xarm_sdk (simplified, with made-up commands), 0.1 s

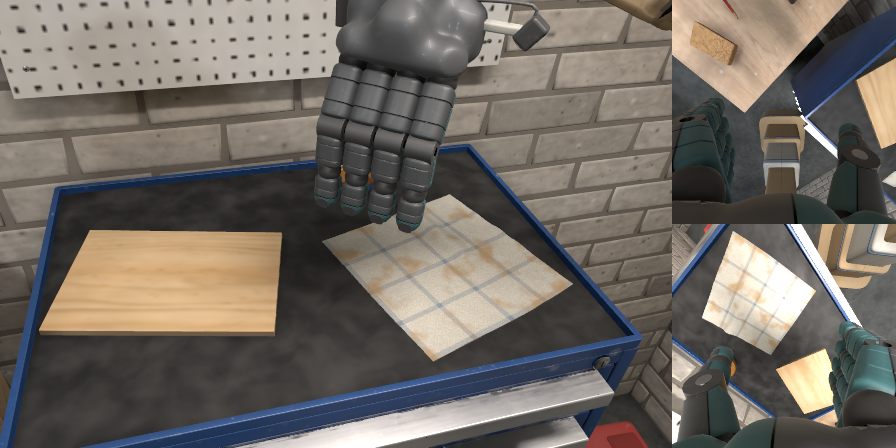R 422 -487 1154, -1 0 -100, -8 100 0, 152, tips 0 -91 181, 43 87 184, 14 87 184, -14 87 184, -43 87 184. L 655 -26 1133, 0 0 -100, 0 -100 0, 156, tips 0 97 180, 43 -93 183, 14 -93 183, -14 -93 183, -43 -93 183. Camera 230 3 1456, 38 -70 -61, -86 -50 4
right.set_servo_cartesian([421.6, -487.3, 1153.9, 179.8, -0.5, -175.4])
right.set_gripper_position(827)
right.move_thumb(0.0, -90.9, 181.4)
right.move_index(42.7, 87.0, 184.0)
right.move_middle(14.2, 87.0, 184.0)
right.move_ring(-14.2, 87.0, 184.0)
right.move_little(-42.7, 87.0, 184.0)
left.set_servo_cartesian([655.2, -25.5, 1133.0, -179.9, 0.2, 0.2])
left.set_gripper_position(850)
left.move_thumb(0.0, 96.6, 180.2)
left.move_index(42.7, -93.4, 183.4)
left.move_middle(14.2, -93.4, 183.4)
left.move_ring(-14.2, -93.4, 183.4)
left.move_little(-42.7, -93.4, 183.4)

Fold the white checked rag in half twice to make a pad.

right.set_servo_cartesian([405.5, -479.5, 1139.8, 180.1, -0.3, -167.8])
right.set_gripper_position(725)
right.move_thumb(0.0, -80.9, 180.4)
right.move_index(42.7, 76.0, 184.0)
right.move_middle(14.2, 76.0, 184.0)
right.move_ring(-14.2, 76.0, 184.0)
right.move_little(-42.7, 76.0, 184.0)
left.set_servo_cartesian([654.5, -25.5, 1133.5, -179.9, 0.1, 0.2])
